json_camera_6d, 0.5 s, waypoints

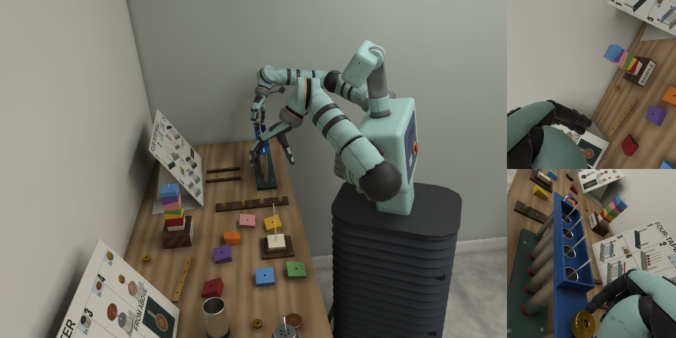R 24 -200 1837, 8 88 48, -61 42 -67, 20, tips 13 17 104, 13 62 105, 6 37 62. L 52 -18 1136, 8 96 27, 99 -6 -10, 81, tips 13 10 103, 18 -89 104, 3 -90 105. Base. Camera 1748, -9 -88 -47
{"right": {"position": [0.024, -0.200, 1.837], "rotation": [0.787, 0.236, -0.569, -0.611, 0.422, -0.670], "gripper": 0.020, "thumb": [0.013, 0.017, 0.104], "index": [0.013, 0.062, 0.105], "middle": [0.006, 0.037, 0.062]}, "left": {"position": [0.052, -0.018, 1.136], "rotation": [0.082, -0.279, 0.957, 0.993, -0.055, -0.101], "gripper": 0.081, "thumb": [0.013, 0.010, 0.103], "index": [0.018, -0.089, 0.104], "middle": [0.003, -0.090, 0.105]}, "base": [0.000, 0.000, 0.000]}

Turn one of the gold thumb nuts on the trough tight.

{"right": {"position": [0.023, -0.198, 1.836], "rotation": [0.966, 0.046, -0.254, -0.245, 0.477, -0.844], "gripper": 0.021, "thumb": [0.013, 0.016, 0.104], "index": [0.013, 0.062, 0.105], "middle": [0.006, 0.037, 0.062]}, "left": {"position": [0.052, -0.017, 1.135], "rotation": [0.082, -0.279, 0.957, 0.993, -0.055, -0.101], "gripper": 0.081, "thumb": [0.013, 0.010, 0.103], "index": [0.018, -0.089, 0.104], "middle": [0.003, -0.090, 0.105]}, "base": [0.000, 0.000, 0.000]}
